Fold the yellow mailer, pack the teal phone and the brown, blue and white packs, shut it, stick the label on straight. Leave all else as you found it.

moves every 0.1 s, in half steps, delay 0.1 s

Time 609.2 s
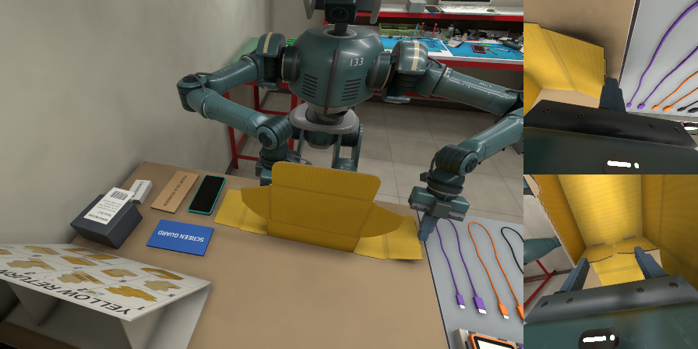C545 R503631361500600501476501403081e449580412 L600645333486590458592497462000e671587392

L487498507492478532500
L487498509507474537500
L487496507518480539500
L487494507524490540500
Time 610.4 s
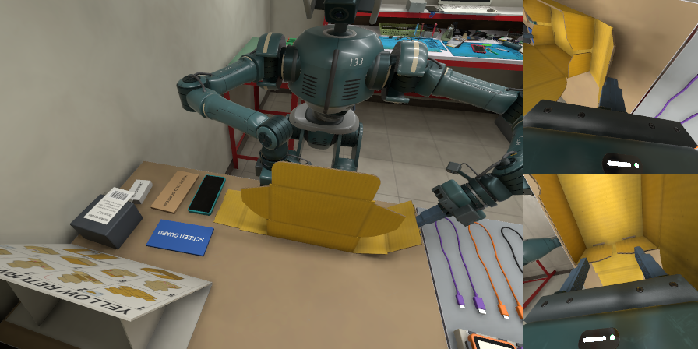C545 R503631361500600500476501403081e449580412 L590632337435575503574565483000e673587395

L447472510516518511500e466506462
L451472509e479500478
L469480508
hold
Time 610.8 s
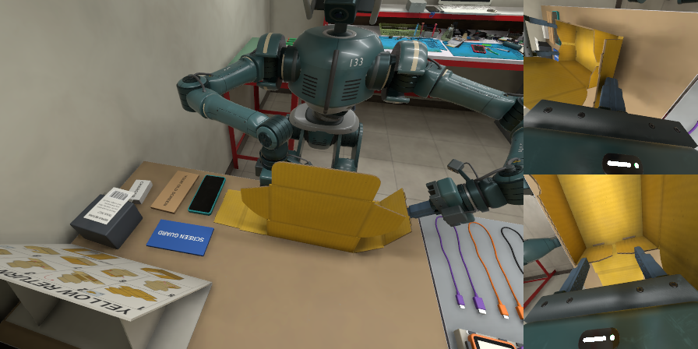C545 R503631361500600500476500403081e449580412 L580626339431570518567572482000e666588387

L498502498
hold
hold
hold
L486498501500500500540
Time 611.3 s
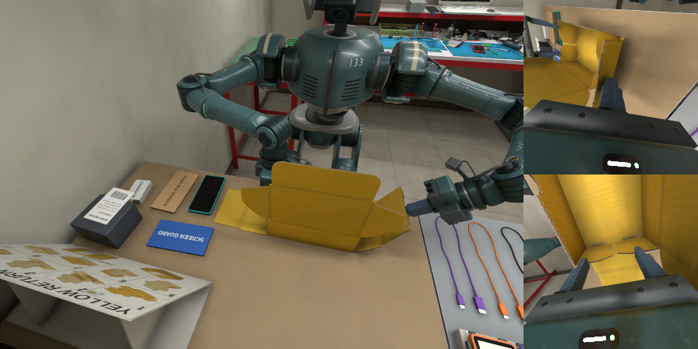C545 R503631361500600500476500403081e449580412 L579625339431570518567572482000e666587386

L472494503500500500540
L453492509500500500540
L440494514500500500540
L432506517502500500540
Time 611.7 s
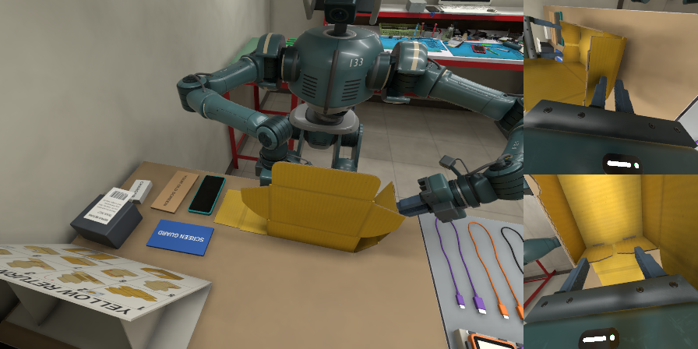C545 R503631361500600500476500403081e449580412 L574624340430570518567572482020e664587384

L432518517
L440528514498500492500
L449530510495500483500
L460528504484496470500
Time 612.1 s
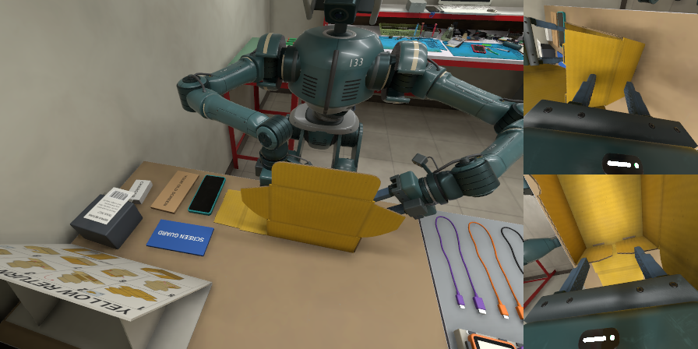C545 R503631361500600500476501403081e449580412 L561627344432571518569571482056e658589379

Re498512498 L471524497476490460500e459460469
L480526492466488452500
L489530486460488451500
L496534480457488455500
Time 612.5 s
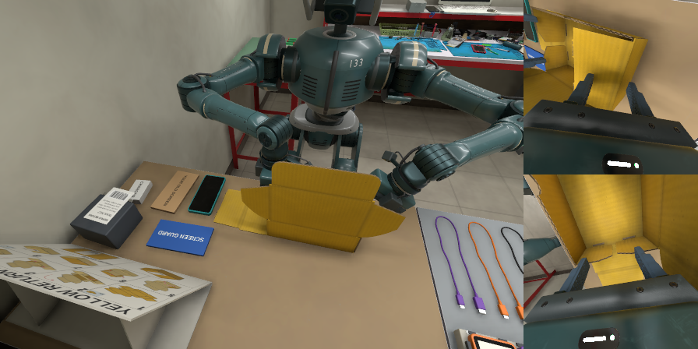C545 R503631361500600500476500403081e449581412 L555632344452588502585547477060e649582373

L500534478454490460500
L502534477455492466500
L504530477456494474500
L504528479464496484500
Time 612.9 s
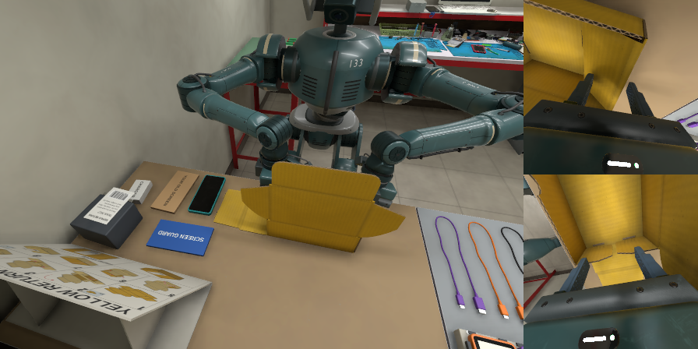C545 R503631361501600500476500403081e449581412 L554638341479593470596513475060e638577368

L503522483474498491500
L502514489485500497500
hold
L502504498
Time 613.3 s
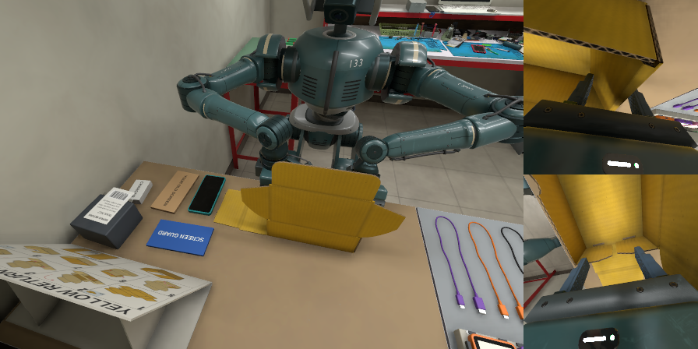C545 R503631361501600500476501403081e449581412 L554642338487587452597501475060e634577367

hold
hold
L504504497502500498460
L506504497500500498460
L507504497500500498460
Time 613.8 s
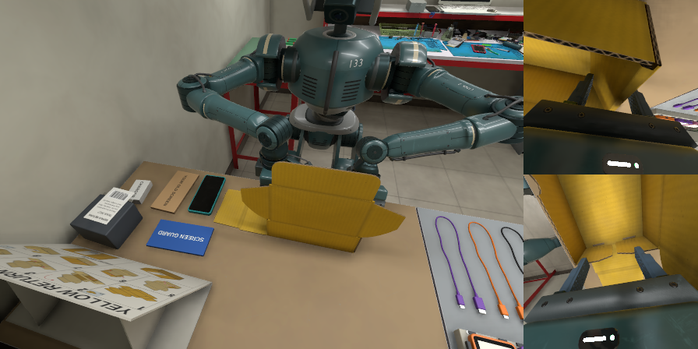C545 R503631361501600500476501403081e449581412 L555642338487586452597501475057e634578367

L507502497500500500460
L507502495500500500461
L509502494
L511502492500498498500
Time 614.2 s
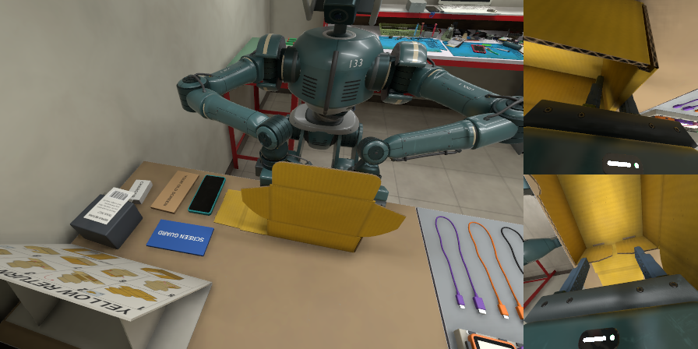C545 R503631361501600500476500403081e449581412 L555643338486586452597501474025e635578367

L509506492
L503510495
L497512496
L497514496
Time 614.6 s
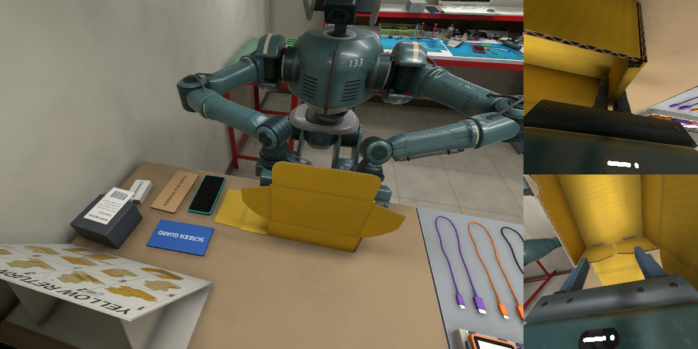C545 R503631361501600500476500403081e449581412 L557642337487587452597501476009e636578367

hold
hold
L497514496500502500508
hold
L497512496500502500508
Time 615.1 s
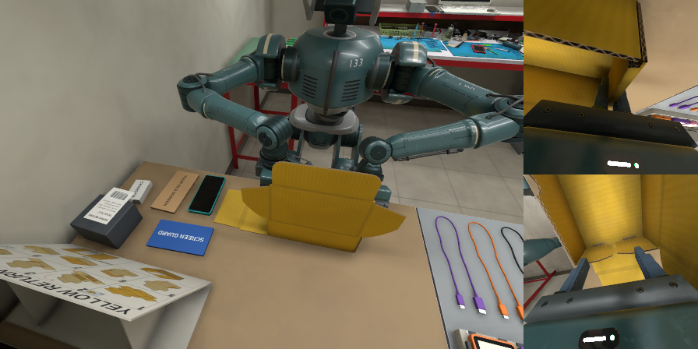C545 R503631361501600500476500403081e449581412 L557642337488587451597500476009e636578367

hold
hold
R498516502 L498508498502502500504
R498500502
R498474500 L498506498
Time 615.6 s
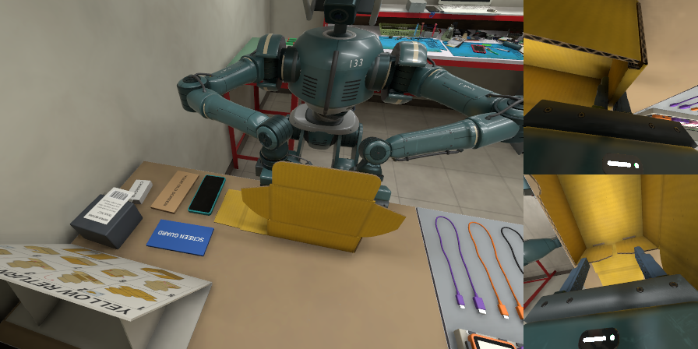C545 R503631361501600501476501403081e449581412 L557642337488586451597500475009e636578367

R498450498
R500458498
R500484498
hold
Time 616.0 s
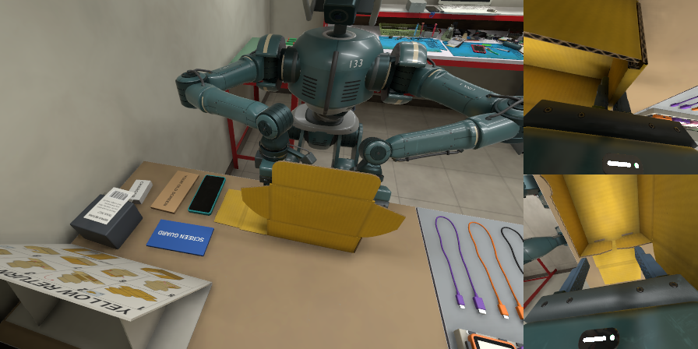C545 R503624361500600500476500403082e449577412 L557642337487586451597500475009e636578367

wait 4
R500500500
hold
hold
hold
R476500513500474500460 L504506497
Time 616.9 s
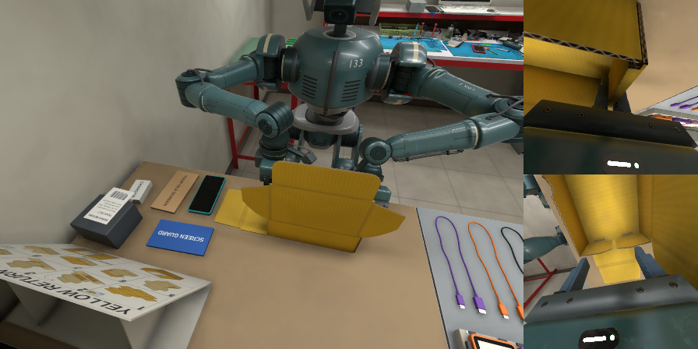C545 R503623361500600500476500403082e449577412 L557642337487586451597500475009e636578367

R454498523500446500460 L507506497
R441498530500434500460 L511506496
R442498527500434500460 L512506498
R444502525500434500460 L514506497
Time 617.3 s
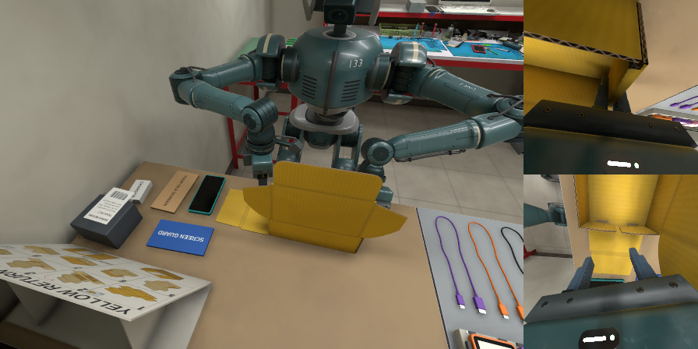C545 R494623366500600500511500401060e443578418 L558642336487586451597500475009e637578368

R445508521500432500460 L512506498
R446520515500432502460 L512506498
R448530506500432502463 L512506498
R449538502502432502500 L510506498
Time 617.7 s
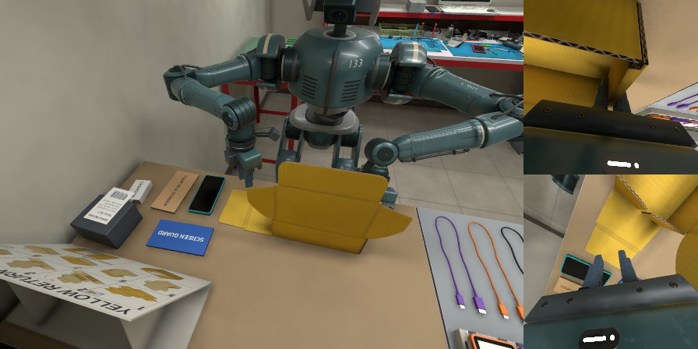C545 R482625370500600499556499417024e436580427 L560642336487586451597500475009e640578369

R451542499502432500500
R451544497500432500500
R451544497500434500500
R451544499500432502500
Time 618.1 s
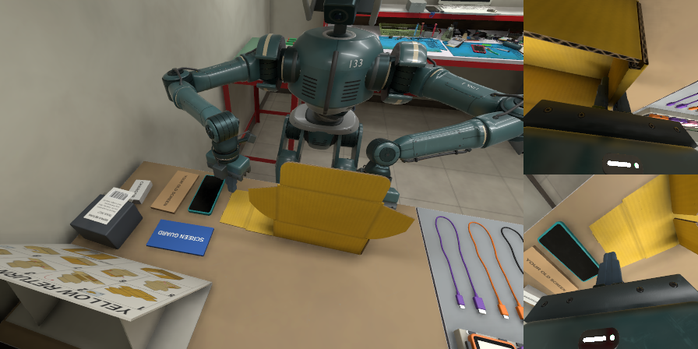C545 R472634369500600500588500453000e432584433 L561642336487586451597500475009e641578369

R453548499500436502500
R467554500500454500500
R482558499500474500500e499512504
R494550499
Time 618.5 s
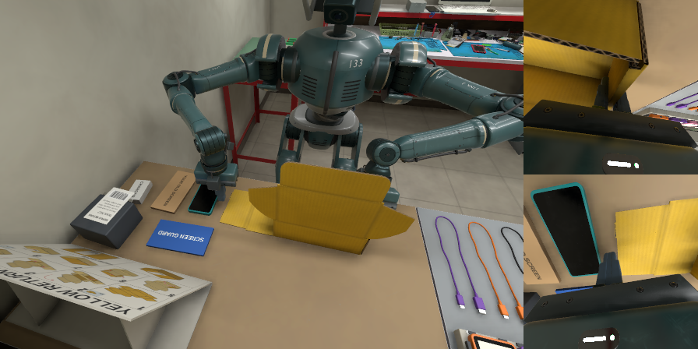C545 R464644369500600500599500490000e430587437 L561642336487586451597500475009e641578369

R500534498
R502518500500500500500
hold
hold
hold
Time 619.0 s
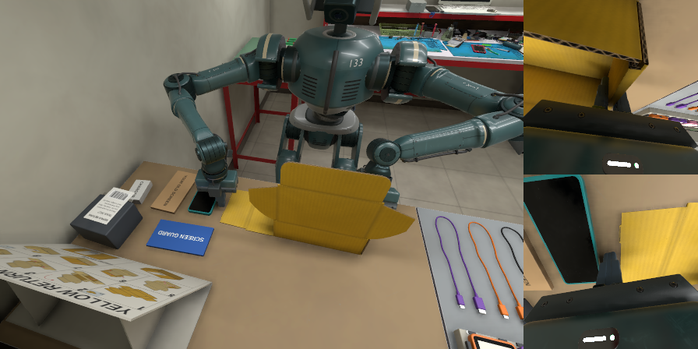C545 R463650369500600500600500492000e431589437 L561642336487586451597500475009e641578369

hold
R502504502500502500500
R506502501
R514500499
R520500496
hold
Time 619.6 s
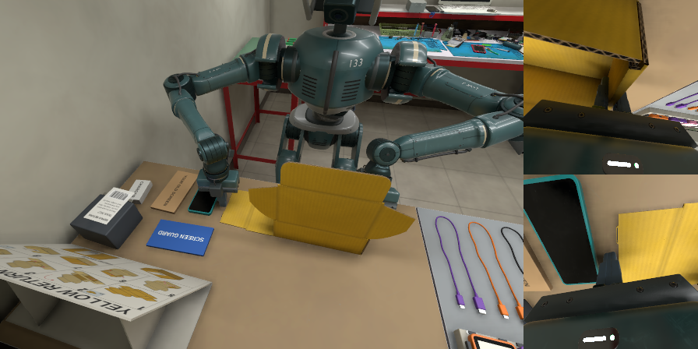C545 R465650369500600500600500492000e431589436 L561642336487586451597500475009e641578369

hold
R504500499
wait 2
R506492499496500501500
R507484497490500500500
R509478496478500502500
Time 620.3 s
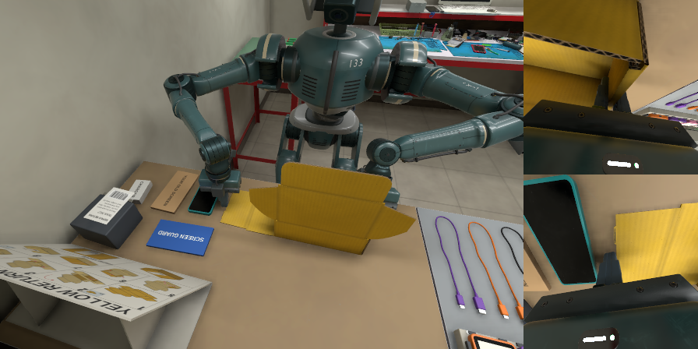C545 R466650369499600499600501491000e431589436 L561642336487586451597500475009e641578369

R509476496468500502500
R509480496462500503500
R509484496460500504500
R509490496460500504500
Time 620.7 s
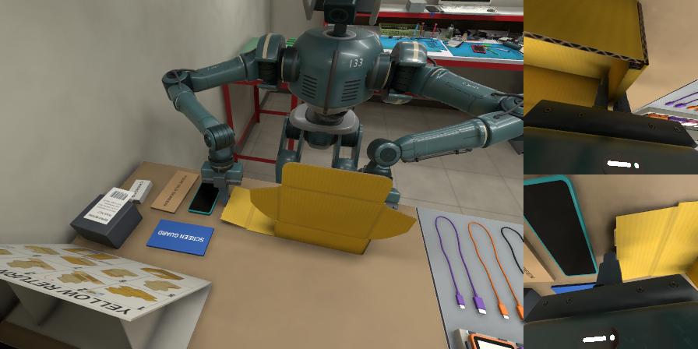C545 R466645369496598480599502490000e428588443 L562642336488586451597500475009e641578369

R509494496460502502500
R510496498463506497500
R512496498467514488500
R512494500477522476500
